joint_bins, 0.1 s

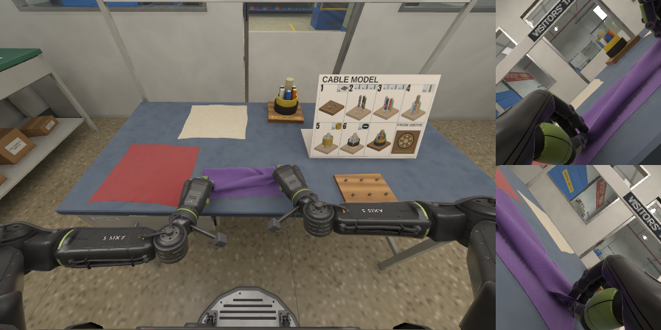R joints 62 48 -100 126 -20 -66 82, 478 -105 826, 60 1 -80, 73 40 56, 0, tips 16 42 123, 21 56 125, 3 57 125, -12 51 122, -28 54 110. L joints 48 51 -93 132 -31 -76 87, 436 128 824, 62 -1 -78, -76 21 -61, 0, tips 16 -46 121, 22 -57 126, 4 -54 124, -13 -51 122, -28 -53 109. Torso joints 354. Base. Head 0 48. Camera 100 0 1321, 67 0 -74, 0 -100 0

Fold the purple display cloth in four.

130 128 125 129 127 126 130 0 128 128 128 128 128 128 128 128 128 128 128 128 128 128 128 127 129 127 129 125 129 129 0 128 128 128 128 128 128 128 128 128 128 128 128 128 128 128 128 128 128 128 128 128
